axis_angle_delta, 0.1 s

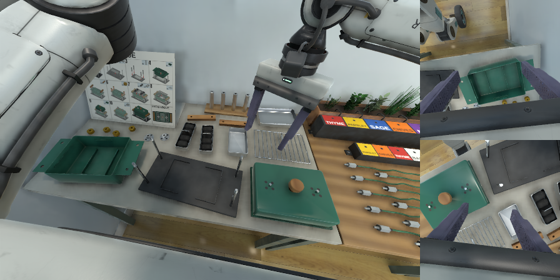R 426 -90 1003, -10 7 -99, 55 83 0, 88. L 231 455 1061, 0 0 -100, 0 100 0, 128. Base. Head 9 51. Camera 145 12 1299, 62 10 -77, 16 -99 0

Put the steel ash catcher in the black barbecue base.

right position: 3.8 -0.4 -1.7; rotation: 0.13 0.12 -0.98 19.8; gripper: 4.8
left position: 0.0 0.0 0.0
base: 0.0 0.0 0.0
